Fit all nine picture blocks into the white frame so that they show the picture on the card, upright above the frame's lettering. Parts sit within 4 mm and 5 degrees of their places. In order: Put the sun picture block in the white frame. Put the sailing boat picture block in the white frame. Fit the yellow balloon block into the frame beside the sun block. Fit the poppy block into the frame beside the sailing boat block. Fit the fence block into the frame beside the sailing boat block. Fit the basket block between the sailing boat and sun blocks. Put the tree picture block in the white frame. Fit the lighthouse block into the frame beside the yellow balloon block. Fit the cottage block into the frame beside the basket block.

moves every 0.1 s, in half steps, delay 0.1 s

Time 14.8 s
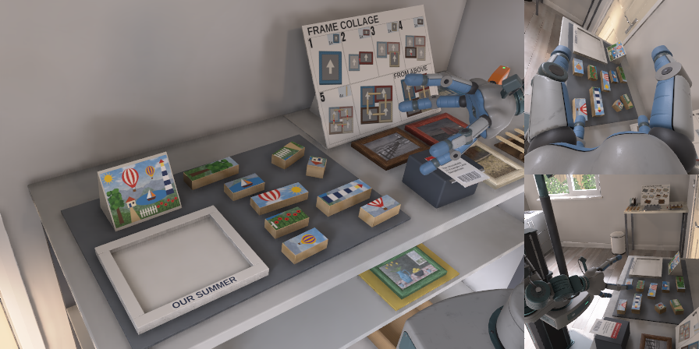C535 R578607447406534493496509599160t500407658i593500658m500593658r407500658e659556402

hold
B501500505
B502500518
B504500536
R498500500 B507500552
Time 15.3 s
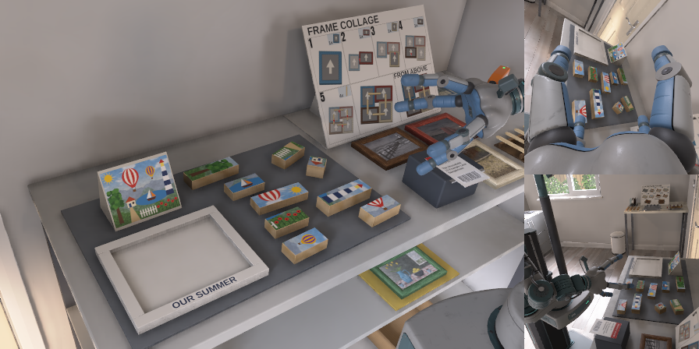C535 R575607446407534490492509599160t500407658i593500658m500593658r407500658e658556403

B508500562
R498500500 B508501566
R498500498 B508501564
B508500558
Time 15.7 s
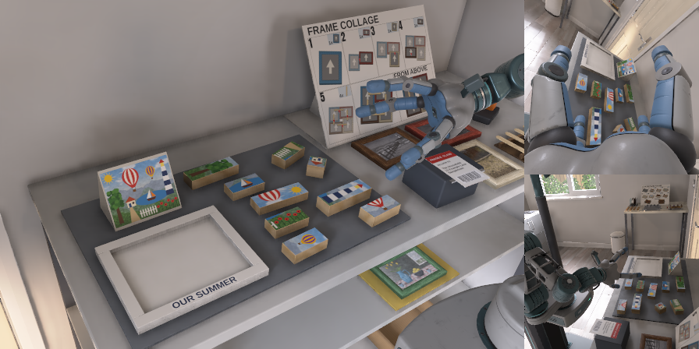C535 R557607438410534472474509596160t500407658i593500658m500593658r407500658e648556412

B506500547
B504500532
R502498500 B502500514
R504500502
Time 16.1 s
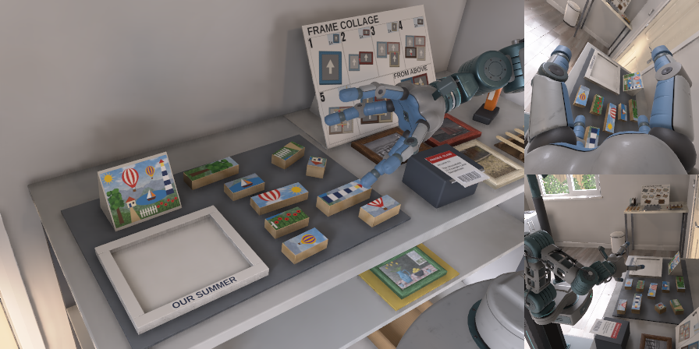C535 R547607431415534461462509592160t500407658i593500658m500593658r407500658e638556418

hold
R500500500
hold
hold
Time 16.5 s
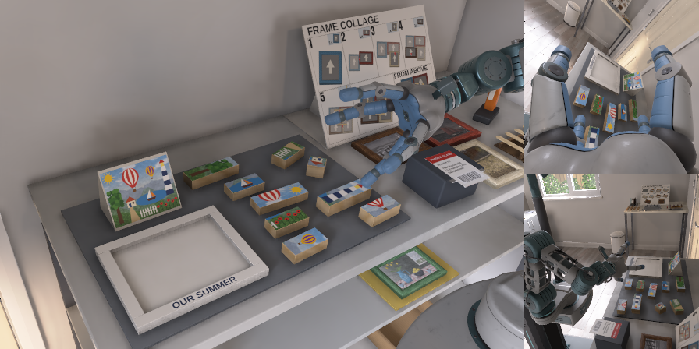C535 R547607432414534461462509592160t500407658i593500658m500593658r407500658e638556418

hold
Ri501500499r499500499
Ri508500496r492500496
Ri518500491r482500491
Ri526500484r474500484
Ri520500487r480500487
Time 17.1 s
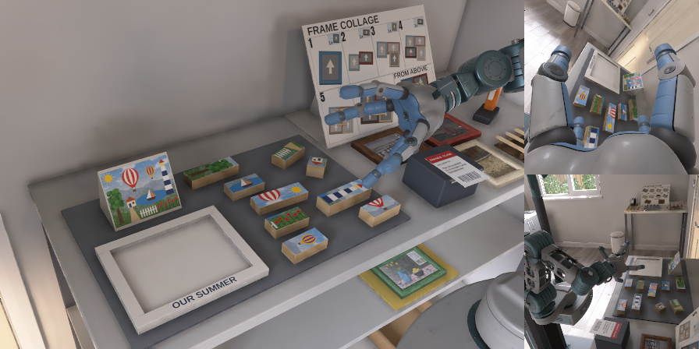C535 R547607432414534461462509592160t500407658i604500653m500593658r396500653e638556418

Ri514500490r486500490
Ri508500493r492500493
hold
hold
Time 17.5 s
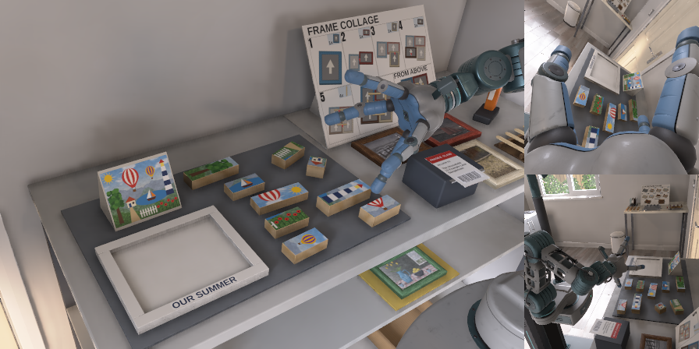C535 R547607432414534461462509592160t500407658i622500640m500593658r378500640e638556418

R498500502t500509500m500491500
R494502503t500512500m500488500
Rt500511500m500489500
Rt500511499m500490499
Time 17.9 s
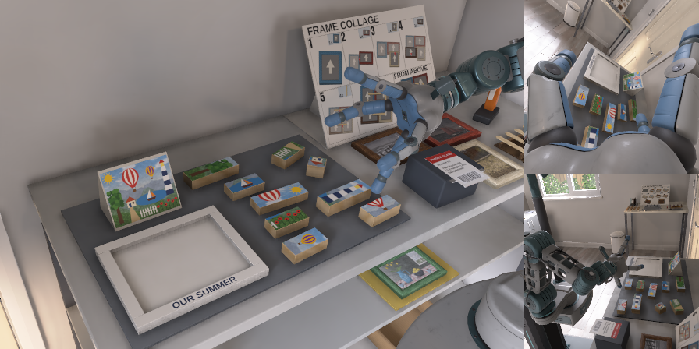C535 R546607432414534461462509592146t500418658i624500638m500583658r376500638e638556418

Rt500511500m500489500
Rt500511500m500489500
Rt500512500m500489500
Rt500511500m500489500
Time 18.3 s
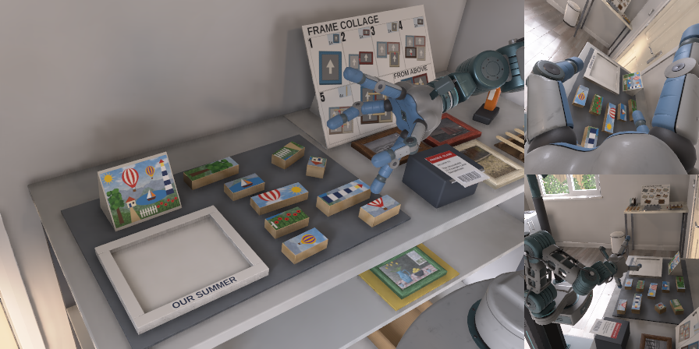C535 R546607432414534461462509592120t500431658i624500638m500571658r376500638e638556418

R498504502502500498500t500511500m500489500
R493514505507498493500t500512500m500489500
R487530511514496486500t500512500m500489500
R480544518521494476500t500512500m500489500
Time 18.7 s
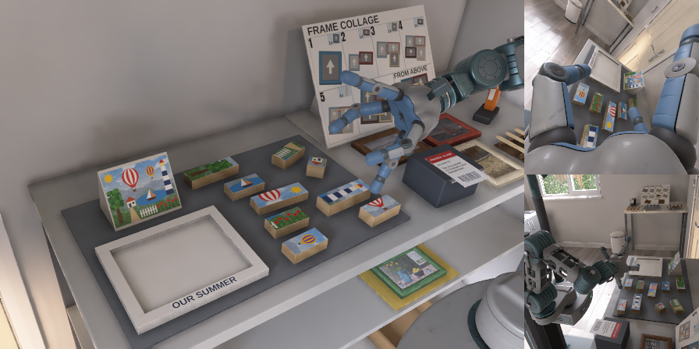C535 R545609433416538462461507592097t500444658i624500638m500560658r376500638e637556419

R475552527526494469500t500512500m500488500
R471556537533494464500t500512500m500488500e463488504
R468554547537494462500t500511500m500487500e457486503
R461548554541496461500t500506500m500487500e453490503
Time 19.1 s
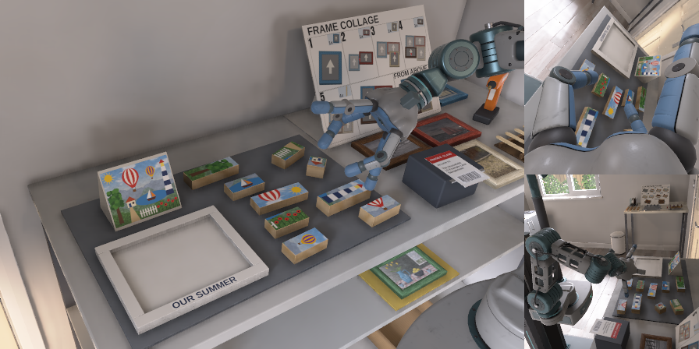C535 R541621439429563468457498590068t500459658i624500638m500546658r376500638e632555420

R457536559543498463500t500504500m500494500e449494502
R453520561542498465500m500498499e444494499
R447506554540500466500t500505499i499500501m500494498r501500501e440494497
R447490542538502468500t500501500i500500499m500498500r500500499e440494493
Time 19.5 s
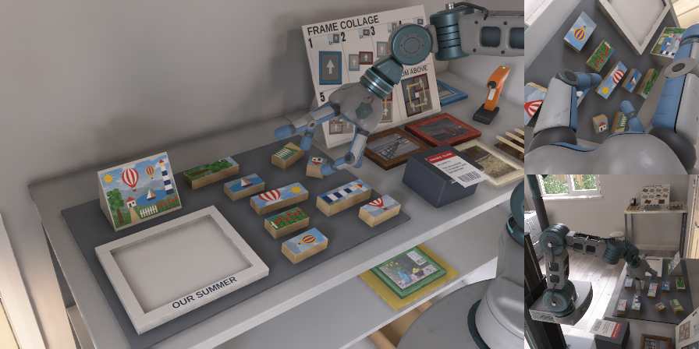C535 R530628454452587491452483586053t500465658i624500638m500537657r376500638e617553421

R450478528534504472500t500499500e441496489
R454470515527506475500t500498500i501500499r499500499e445498485
R460466499523506479500e450498482
R467464486518506482500e456498481
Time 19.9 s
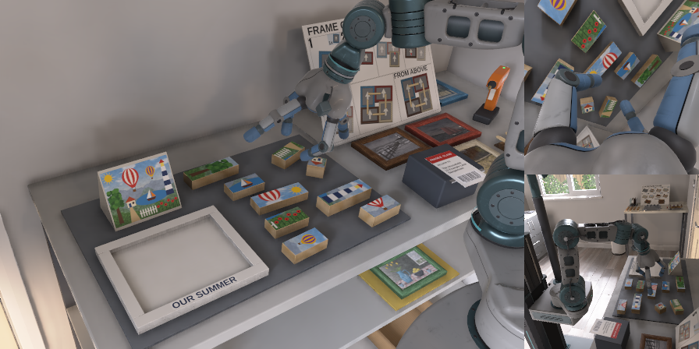C535 R522624458467594508451476583052t500465657i624500638m500536658r376500638e608553420

R472466479512506485500e460498481
R479470473507506489500e468498482
R485476474505506493500e476500485
R490482479505504495500e483500488
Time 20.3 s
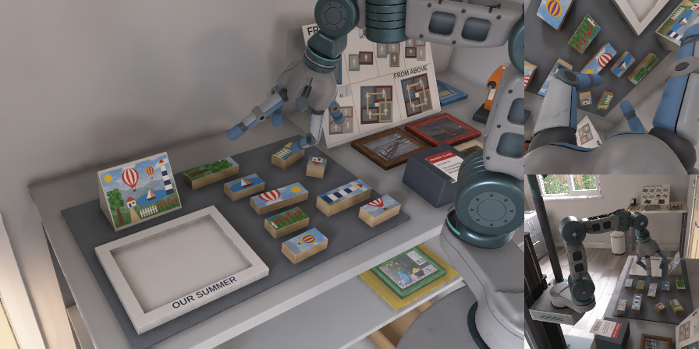C535 R517617453477596516452474584053t500465657i624500638m500536658r376500638e599552415

R493492487
R496498496
hold
hold
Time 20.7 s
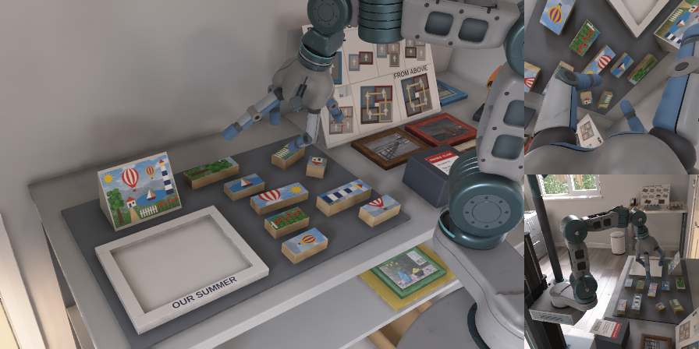C535 R516616451478596518452474584053t500465657i624500638m500536658r376500638e598552415

hold
R500506500
R500516500498500498500
R500536500495500493500
R500556504491500489500
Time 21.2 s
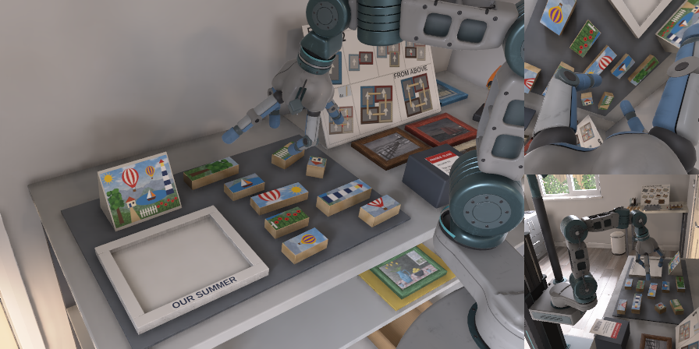C535 R516618451479596517452475584053t500465657i624500638m500536658r376500638e597552415

R501576506486500484500
R503590506482502480500
R501590506482500480500
R500578504486500482500
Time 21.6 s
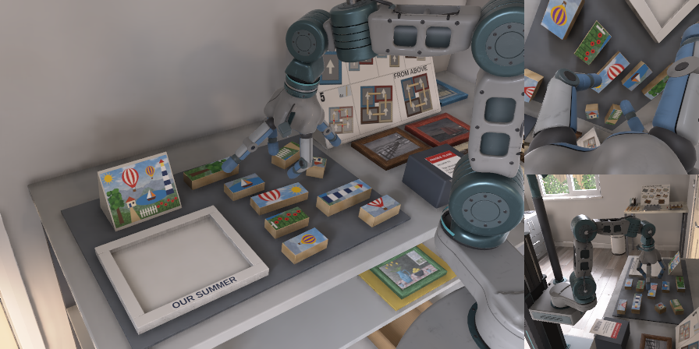C535 R517637452494600505449492586053t500465657i624500638m500536658r376500638e585554421

R502554504489500487500
R502534502493500493500
R502516500
hold
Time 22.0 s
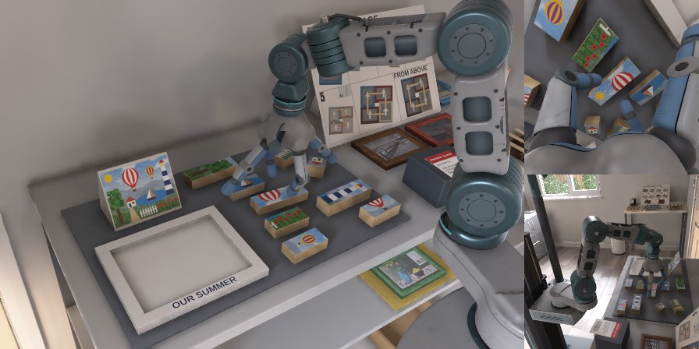C535 R517645452500600500449500586053t500465657i624500638m500536658r376500638e579556424

hold
hold
hold
R500514500t500511500m500487500
R498528500
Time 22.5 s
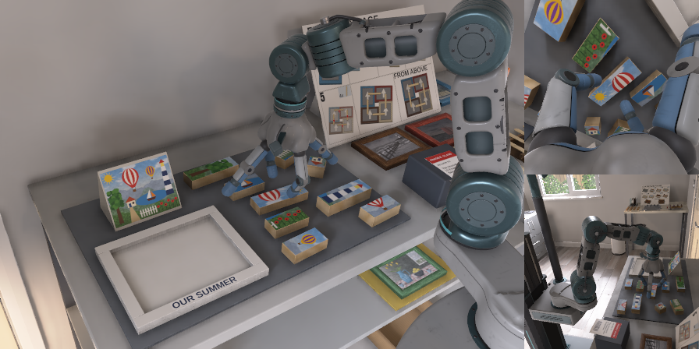C535 R517645452500600500449500586052t500465657i624500638m500536658r376500638e579556424

R498532500500500498500t500512500m500487500
R500524500m500494499
R500516500t500504498i498500502m500493497r502500502
Rt500504500i499500500m500495500r501500500
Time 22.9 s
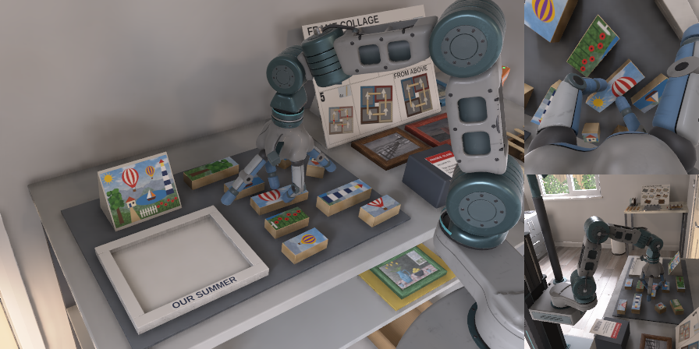C535 R517651452500600500449500586025t500478657i624500638m500522657r376500638e577557425

Rt500504501r500500499
R502506498r499500499
Rt500501499m500498499
Rt500504496i498500502m500491495r501500501
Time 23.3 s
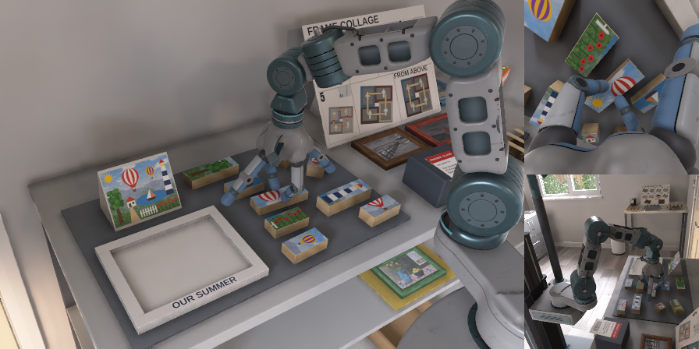C535 R517651453500600500449500586020t500481658i624500638m500520658r376500638e577557425

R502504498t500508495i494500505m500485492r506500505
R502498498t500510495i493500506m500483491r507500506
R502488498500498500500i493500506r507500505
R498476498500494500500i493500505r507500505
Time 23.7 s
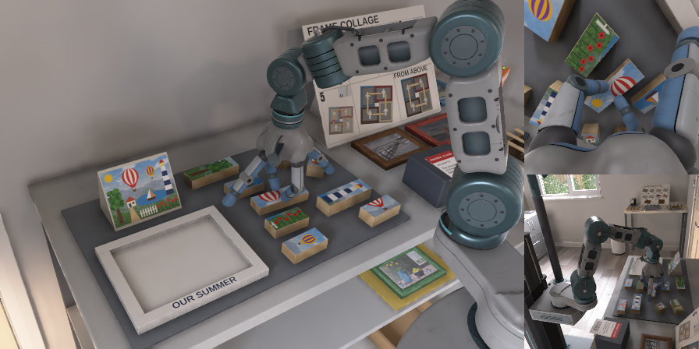C535 R517651452500600500449500586020t500481656i619500642m500519657r380500641e577557425

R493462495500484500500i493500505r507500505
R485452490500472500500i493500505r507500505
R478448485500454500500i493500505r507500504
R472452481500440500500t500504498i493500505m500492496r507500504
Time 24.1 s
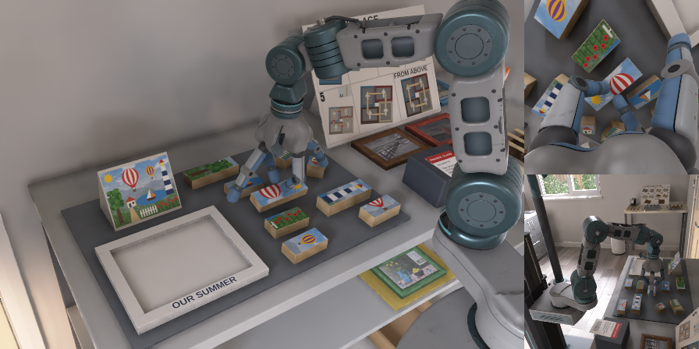C535 R516644451500600500440500580004t500487654i612500648m500510652r388500647e578556423

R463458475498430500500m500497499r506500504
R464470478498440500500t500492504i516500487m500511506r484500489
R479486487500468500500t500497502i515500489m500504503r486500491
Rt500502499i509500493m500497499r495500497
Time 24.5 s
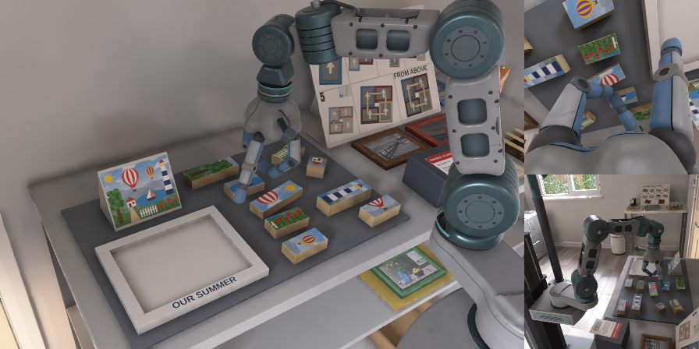C535 R508635447500600500410500543004t500486654i613500648m500509652r387500647e575557422

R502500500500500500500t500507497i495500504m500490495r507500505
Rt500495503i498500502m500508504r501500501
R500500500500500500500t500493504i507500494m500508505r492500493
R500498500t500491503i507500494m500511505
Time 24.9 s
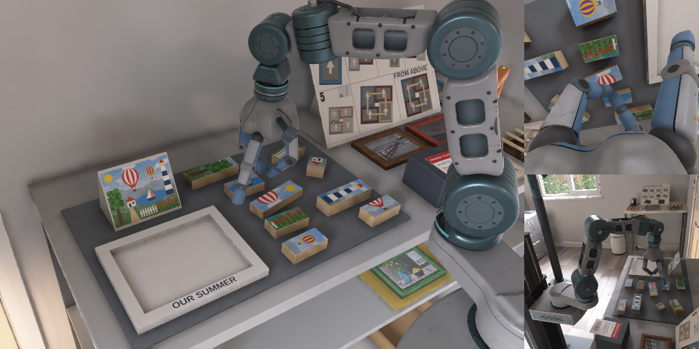C535 R508635446500600500409500542000t500489654i615500646m500506652r387500647e575557422

R502498500500502500500t500488502i506500495m500514503
R507504505500512500500t500484501i503500497m500520502r496500497
R515514510500524500500t500485501m500519501
R520532515500536500500t500491500
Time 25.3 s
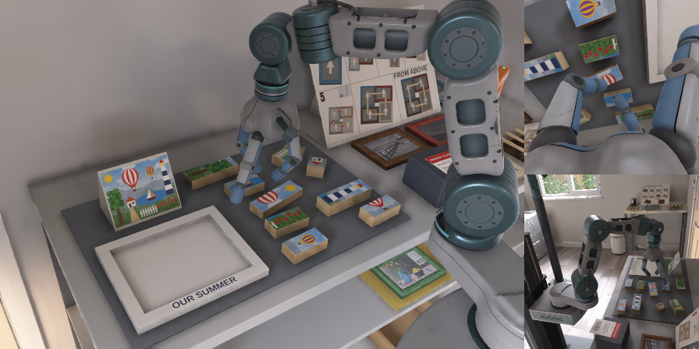C535 R509635447500600500411500545031t500474658i623500639m500523657r377500639e575556422

R526548517500542500500i501500499m500506500
R524548515500538500500
R517536510500526500500
R509520505500514500500
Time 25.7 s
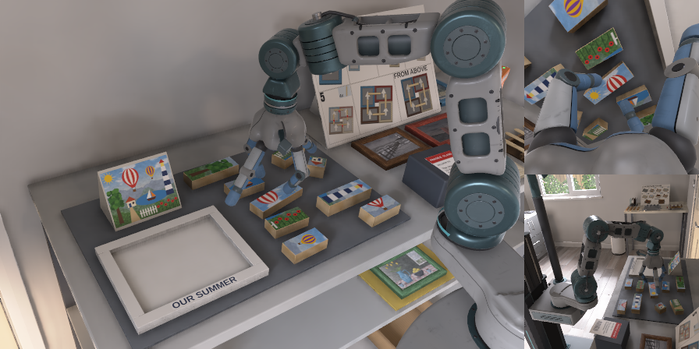C535 R513643450500600500426500567052t500465658i624500638m500535658r376500638e577556423

hold
hold
hold
R498514500500498500500t500503500m500497500
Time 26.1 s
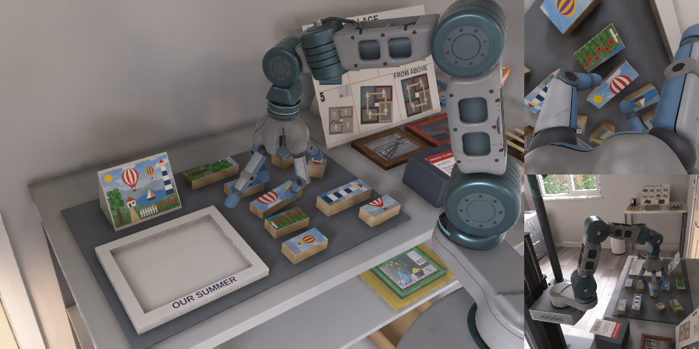C535 R515646451500600500430500572052t500465658i624500638m500535658r376500638e577557423

R498526500500496500500t500513500m500488500
R500528500m500488500
R500522500t500513500m500487500
R500514500t500502499m500497499
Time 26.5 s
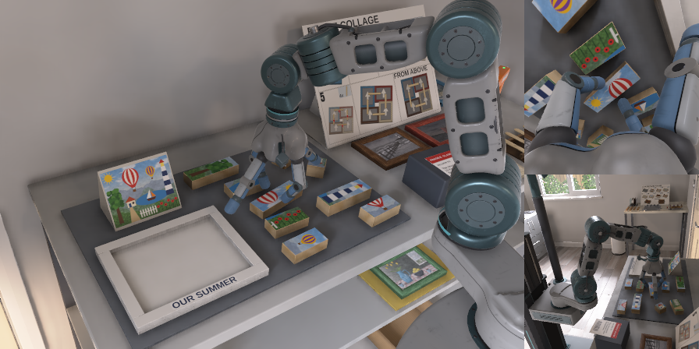C535 R514650451500600500429500570031t500476658i624500638m500526658r376500638e575557424

R498508500t500506497i499500501m500491496r502500502
Rt500511495i495500504m500485493r505500504
Rt500514494i493500506m500481491r507500506
Rt500511496i493500506r507500506
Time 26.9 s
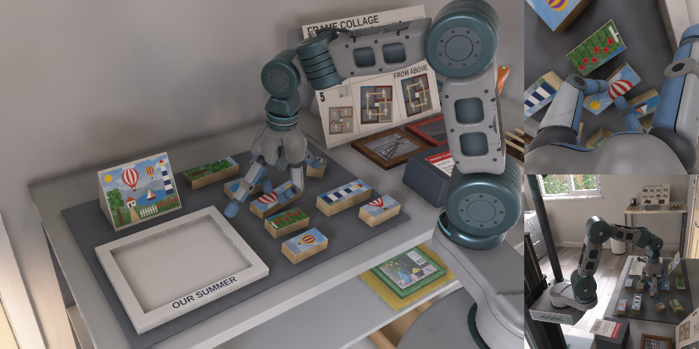C535 R514651451500600500429500570020t500481656i621500641m500520656r379500641e575557424

Ri493500505m500483492r507500505
R502500500i493500505r507500505
R500496500i493500505r507500505
R500488500500498500500t500510495i493500505r507500505
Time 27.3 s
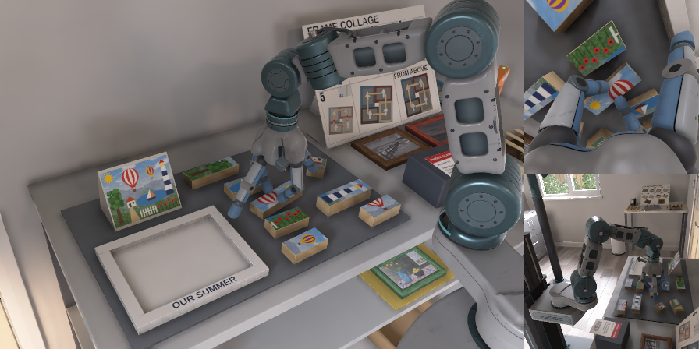C535 R514651451500600500429500570020t500482657i613500647m500521656r387500647e575557424

R498480498500494500500i493500505r507500505
R493468495500484500500i493500504r507500504
R485460490500472500500
R476458483500454500500
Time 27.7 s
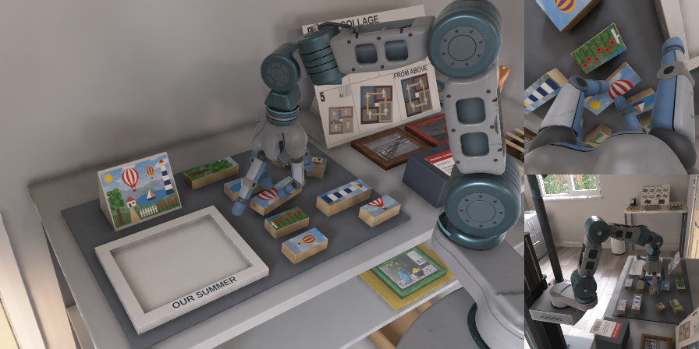C535 R514647450500600500425500566020t500482657i606500652m500520656r394500652e576557424

R468460478500438500500i496500502r504500502
R459466473500428500500i496500502r505500502
R451472468500424500500
R446480463500422500500i496500502r504500502
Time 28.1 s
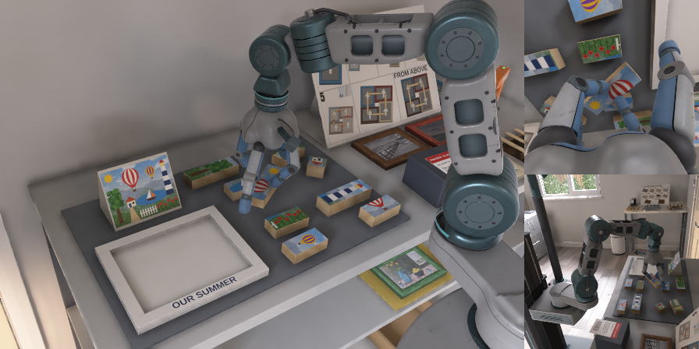C535 R507639446500600500405500531020t500482657i601500654m500520656r399500654e573557422

R440490459500420500500
R438496458500420500500
R438498458500420500500
R440500459500422500500
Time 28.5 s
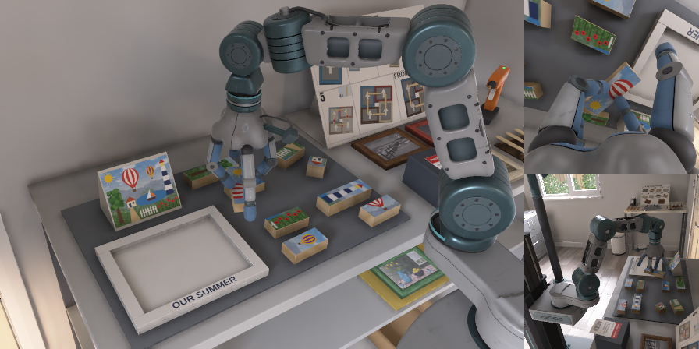C535 R494636437501600500406500467020t500482657i598500656m500520656r402500656e561561419

R440500459500422502500
R438500460500422502500
R438500458502420502500
R438504458502420500500
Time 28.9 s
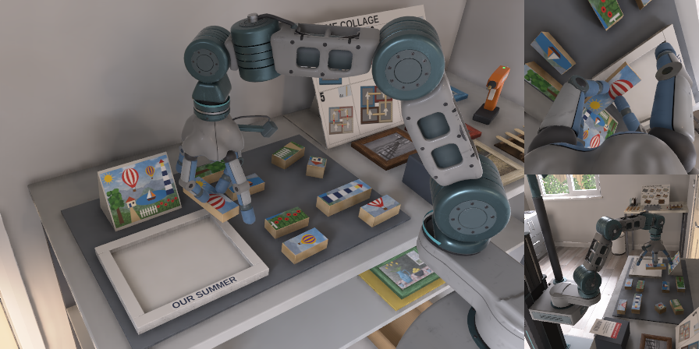C535 R481636428500600500439500421020t500482657i598500656m500520656r403500656e550565416

R438508458500420500500
R440514461500422500500
R444518461500422502500
R450522464500422502500
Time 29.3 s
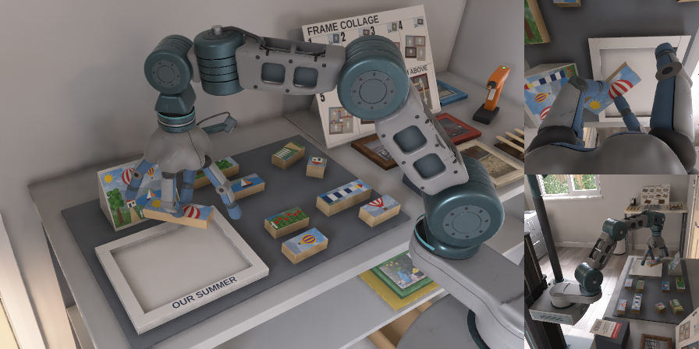C535 R470638421501600500485500401020t500482657i598500656m500520656r403500656e541570412

R455524471500424502500
R464522478500434502500
R472518481500444502500
R483512488500462500500
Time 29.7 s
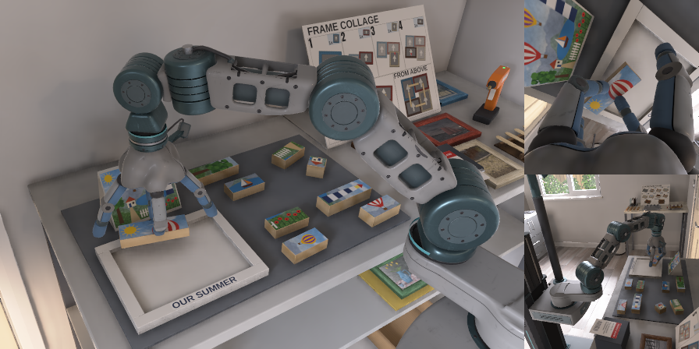C535 R460643414500600500538500408020t500482657i598500656m500520656r403500656e532577409

R489508493500476500500
hold
hold
hold
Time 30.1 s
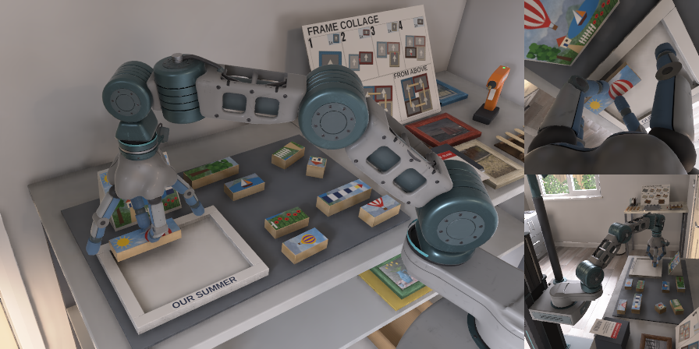C535 R457645412500600500556499417020t500482657i598500656m500520656r403500656e529579408

R500502502502500500500t500509496m500485493
R498502504t500508496m500486494
R498506502t500507497m500488495
R500510502
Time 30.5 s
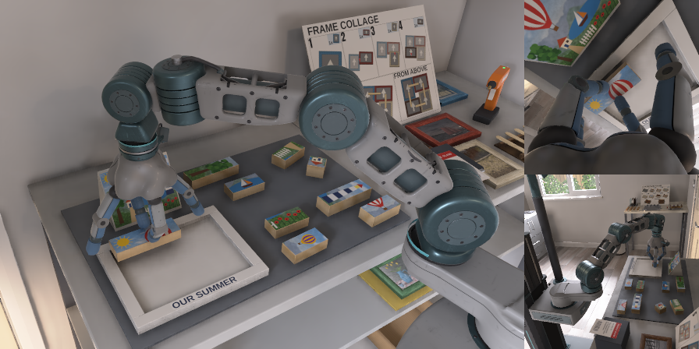C535 R457645413500600500556500417020t500482657i598500656m500520657r403500656e529579407

R500514502t500506497m500489495
R500514502e498510504
R498514502m500490495e498510504
R498510502e496508504
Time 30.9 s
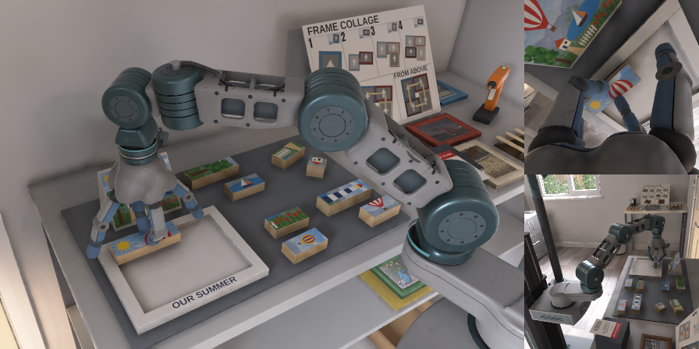C535 R457648413500600501556500417020t500482657i598500656m500520657r403500656e529581408

R498506500
R498506500
hold
Rm500490496
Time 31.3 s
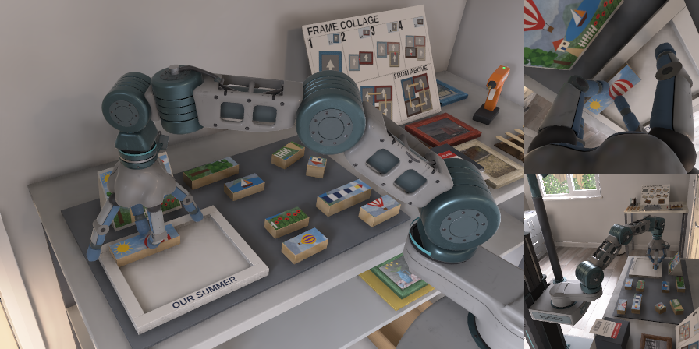C535 R457649413500600501556500417020t500482657i598500656m500520657r403500656e528582408

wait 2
Rt500503498i502500499m500492496r498500499
R500500500t500495500i512500493m500501499r487500493
R500496500t500486501i517500490m500512500r479500487
R500494500t500484501i523500484m500516501r482500489
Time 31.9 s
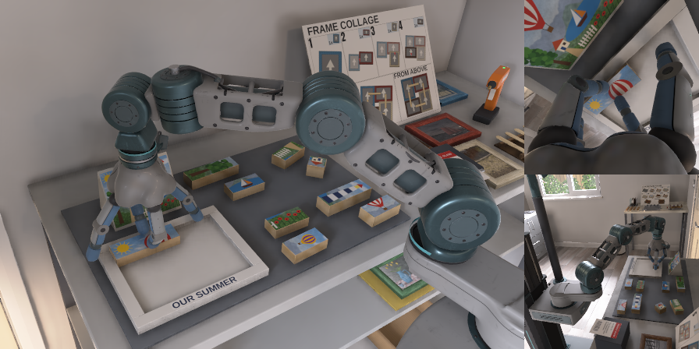C535 R456649413500600500556500417022t500480656i603500653m500520656r396500653e528581408

R500490500i516500488r486500490
R502488500500504500500i511500491r490500492
R508484503502516502500
R515480506502528502500
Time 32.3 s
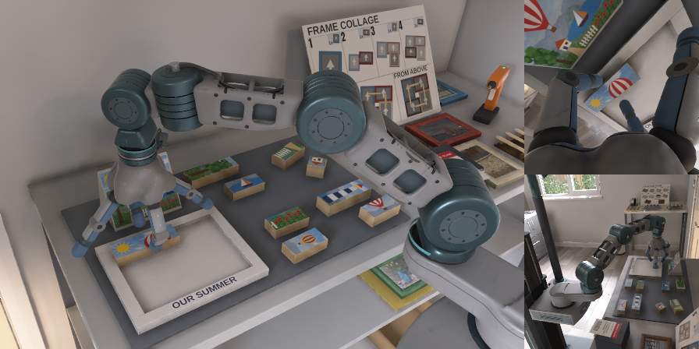C535 R456647413500600501555500417051t500465657i622500640m500535657r380500642e528581408

R525478507502544504500
R533478510501558506500
R541480515501570508500
R546482520499574508500
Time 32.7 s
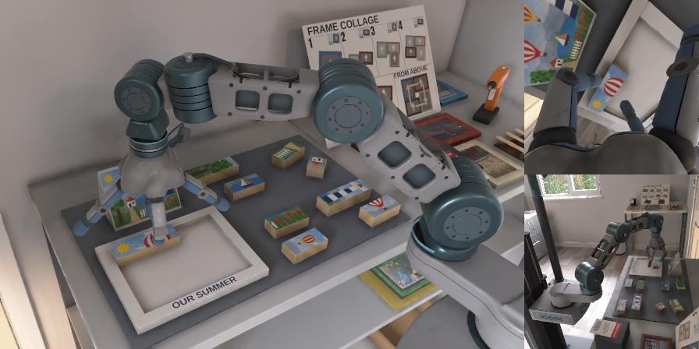C535 R461643415497600502528503404052t500465657i624500638m500536657r376500638e535576409

R551486526499576510500
R557490531499578512500
R559494533497578512500
R556498537495576509500e566484524
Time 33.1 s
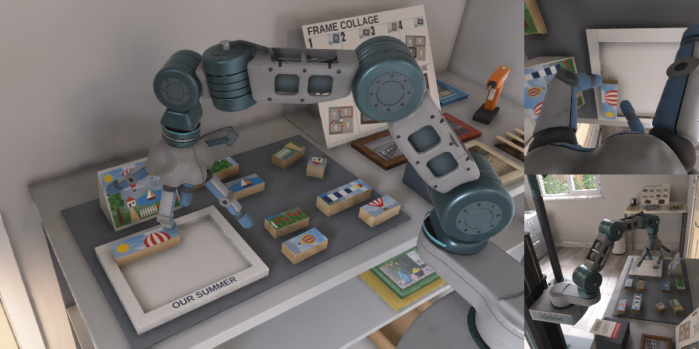C535 R471640420491599505473503404052t500465657i624500638m500536657r376500638e549568412

R552500540493576507500e558488523
R551500544491576507500
R545500548489576507500
R542500551489576505500
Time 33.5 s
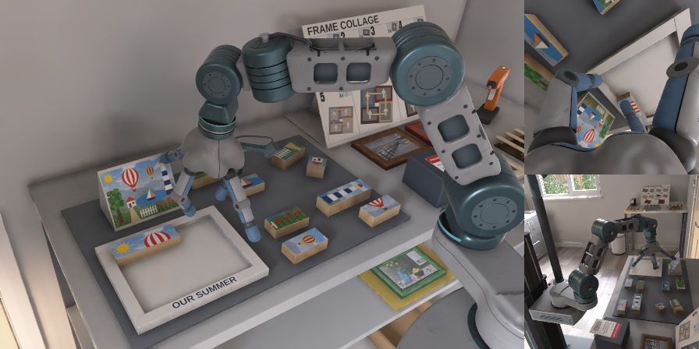C535 R484640429487599507421494438052t500465657i624500638m500536657r376500638e564563418

R540500555490578501500
R536500557488578499500
R531504560488576499500
R529508562488576497500
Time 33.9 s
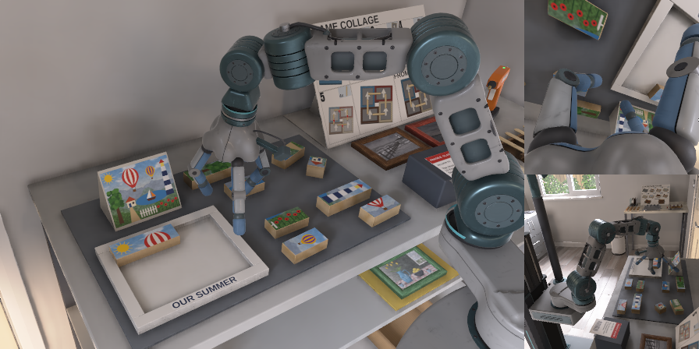C535 R491640439489599506402490484052t500465657i624500638m500536657r376500638e567562421

R523512559491576495500
R517514556491578493500
R514516552493578493500
R511516546495574495500
